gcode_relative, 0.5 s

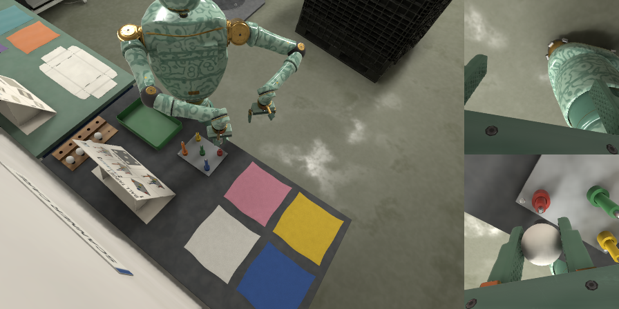R 459 96 140, -1 0 -100, 0 -100 0, 35. L 322 340 100, 0 0 -100, 0 -100 0, 110. Base. Camera 1107 8 1227, -46 11 -88, 16 99 4

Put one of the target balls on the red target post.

T1 G91 G1 X0.9 Y1.1 Z-33.3 A-0.6 B0.1 C0.5 S0.0
